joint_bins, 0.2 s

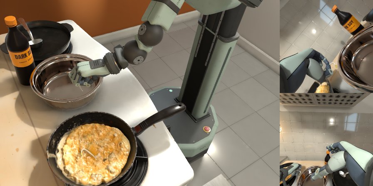R joints 144 36 69 131 53 31 40, 496 -38 391, 46 68 -57, 89 -37 28, 81, tips 13 -10 103, 18 89 104, 3 90 105, -11 90 102. L joints 119 -7 -16 87 -27 33 -6, 683 170 134, 45 -13 -88, -85 23 -47, 0, tips 14 -31 90, 16 -44 92, 6 -37 57, -8 -35 51. Torso joints 735. Camera 857 721 695, -41 -56 -72, -85 52 8

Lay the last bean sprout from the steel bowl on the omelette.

128 129 128 128 128 128 128 255 128 128 128 128 128 128 128 128 128 128 128 128 125 144 118 122 117 124 125 0 128 128 128 128 128 128 128 128 128 128 128 128 128
